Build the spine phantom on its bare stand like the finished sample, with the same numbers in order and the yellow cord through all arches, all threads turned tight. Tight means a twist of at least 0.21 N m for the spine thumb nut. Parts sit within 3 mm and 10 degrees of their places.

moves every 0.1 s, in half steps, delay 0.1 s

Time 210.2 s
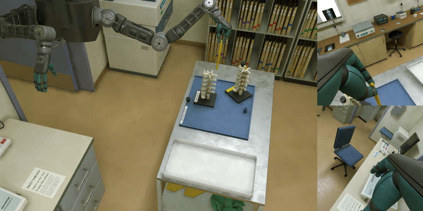C546 R360753531502600497478497402096t515488623i521606624m504606625r487607622e285722600 L577765625490594469405500532000t515463625i516444626m507455563r490457555e491776642

L500504500500494500500
L499506503500488500500
L497510503500480500500
L498512505500474500500
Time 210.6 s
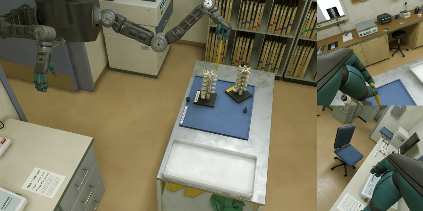C546 R360753531502600497478497402096t515488623i521606624m504606625r487607622e285722601 L577766626492594468403500524000t515463625i516444626m507455563r490457555e490779641

L497512503500470500500
L497512503499468498500
L497510503499466498500
L497512503500464500500
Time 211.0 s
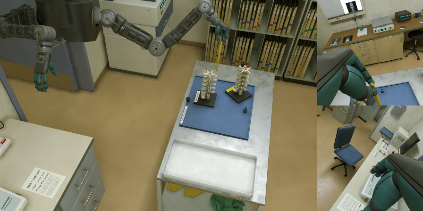C546 R360753531502600497478497402096t515488623i521606624m504606625r487607622e286722601 L577768627501594466400501501000t515463625i516444626m507455563r490457555e487785639

L498510501500464500500
L498510501500466500500
L497510503500466500500
L497510503502466499500
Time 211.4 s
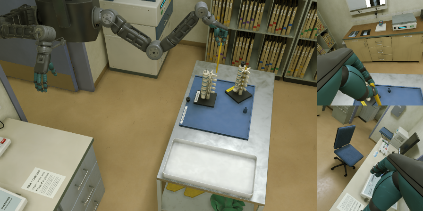C546 R360753531502600497478497402096t515488623i521606624m504606625r487607622e286722601 L577771627510594467403501475000t515463625i516444626m507455563r490457555e484789637

L498510501502464499500
L498510501500464500500
L498510501500466500500
L496508502500466500500
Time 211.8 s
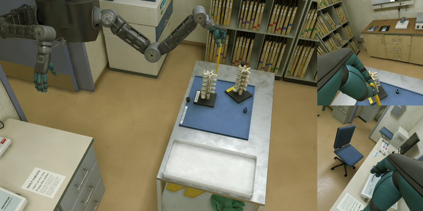C546 R360753531502600497478497402096t515488623i521606624m504606625r487607622e286722601 L577773628518594471413502451000t515463625i516444626m507455563r490457555e481791635

L496510502500466500500
L498512501502466499500
L499514503502468499500e496506502
L499512503500474500500e499504503
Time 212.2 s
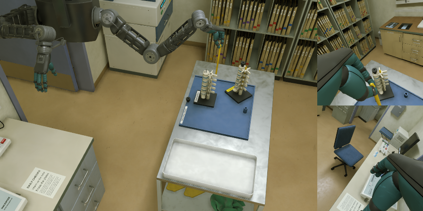C546 R360753531502600497478497402096t515488623i521606624m504606625r487607622e286722601 L576775628524594476425502433000t515463625i516444626m507455563r490457555e480792634

L499508503500480500500
L498506501500486500500
hold
hold
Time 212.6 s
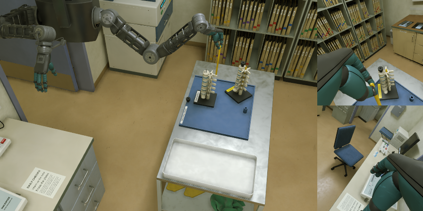C546 R360753531502600497478497402096t515488623i521606624m504606625r487607622e286722601 L576776629528594480435502424000t515463625i516444626m507455563r490457555e480793634

hold
L494504511
L489508525
L483512536
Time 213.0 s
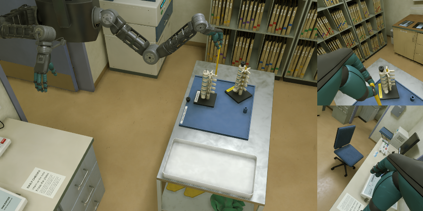C546 R360753531502600497478497402096t515488623i521606624m504606625r487607622e286722601 L575777631528594479435502424000t515463625i516444626m507455563r490457555e479794634

L481514541
L482514539
L485514531
L491516519
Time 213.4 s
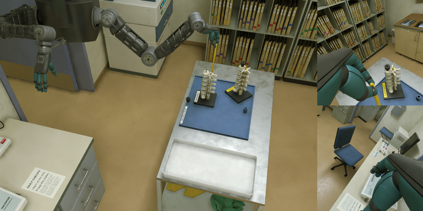C546 R360753531502600497478497402096t515488623i521606624m504606625r487607622e286722601 L571780639528594479435502424000t515463625i516444626m507455563r490457555e476799636

L497518508
L500516500
L501510497
L500510500
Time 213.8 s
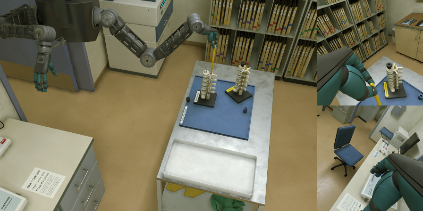C546 R360753531502600497478497402096t515488623i521606624m504606625r487607622e286722601 L571783640527594479435502424000t515463625i516444626m507455563r490457555e475801636

L500510500
L500510500
L500510500
hold
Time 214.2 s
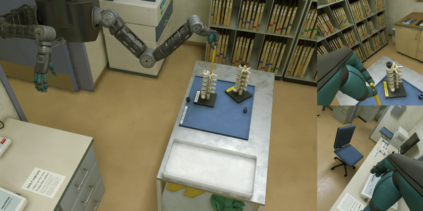C546 R360753531502600497478497402096t515488623i521606624m504606625r487607622e286722601 L571786640527594480435502424000t515463625i516444626m507455563r490457555e474802636

L500502500
hold
hold
L498514501t501485494i503515494
L496526502499500498500
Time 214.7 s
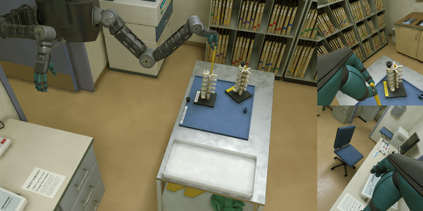C546 R360753531502600497478497402096t515488623i521606624m504606625r487607622e286722601 L571786640527594480435502424000t515463625i516444626m507455563r490457555e473802636

L494540501e477526508
L494544501
L498554501
L500560500
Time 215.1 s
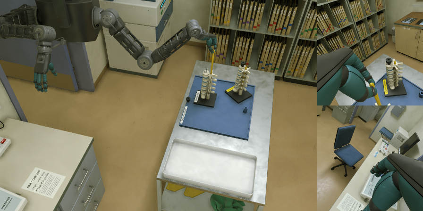C546 R360753531502600497478497402096t515488623i521606624m504606625r487607622e286722601 L570794640528594479435503424000t514463624i517444626m507455563r490457555e468808637

L500564500
L498564501
L500562500
L500562500499498498500t503485495e474524511
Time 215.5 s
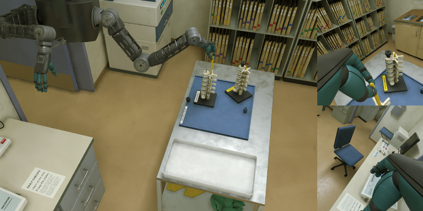C546 R360753531502600497478497402096t515488623i521606624m504606625r487607622e286722601 L570806640528594479435503424000t514463624i517444626m507455563r490457555e464812637

L500562500
L498564501
L500562500
L502560499
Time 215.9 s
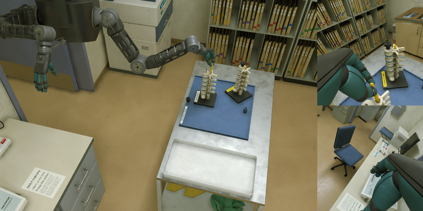C546 R360753531502600497478497402096t515488623i521606624m504606625r487607622e286722601 L570821640529593479436503424000t515463624i517444626m507455563r490457555e457817640

L500550500
L500538500
L500526500
L500520500
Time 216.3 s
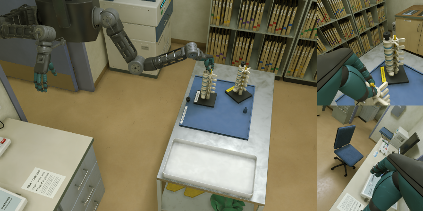C546 R360753531502600497478497402096t515488623i521606624m504606625r487607622e286722601 L570830640529593479436503424000t515463624i517444626m507455563r490457555e455818640

Lt504485495
hold
hold
hold
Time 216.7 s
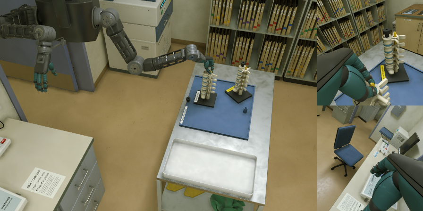C546 R360753531502600497478497402096t515488623i521606624m504606625r487607622e286722601 L570833640529593479436503424000t516463624i517444626m507455563r490457555e454819640

hold
Lt501492498i500507498
Lt499500500i500501500
Lt500502500i500498500
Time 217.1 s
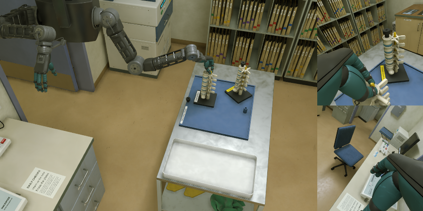C546 R360753531502600497478497402096t515488623i521606624m504606625r487607622e286722601 L570833640529593479436503424000t515464624i517443626m507455563r490457555e454819640

Lt500504500i500496500
Lt500506499i499493499m500500502r500501502
Lt500505500m500503504r500501505
Lt500502500i499497499m500500505r500501505
